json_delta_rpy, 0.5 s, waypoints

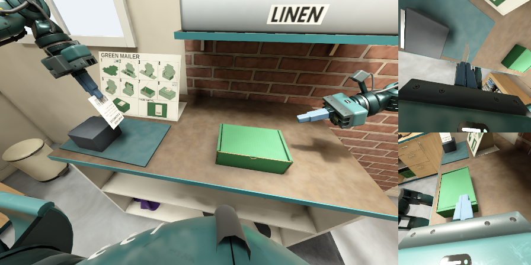R 513 -253 151, 1 89 -45, 100 -2 -2, 0. L 438 396 215, -3 -31 -95, 17 -94 30, 0. Base. Head 10 42. Camera 112 15 405, 73 13 -67, 17 -99 0

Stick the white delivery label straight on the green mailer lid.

{"right": {"position": {"x": 0.0, "y": -0.2, "z": -0.3}}, "left": {"position": {"x": 19.3, "y": -177.9, "z": 9.5}, "rotation": {"roll": 14.1, "pitch": -1.1, "yaw": 28.5}}}
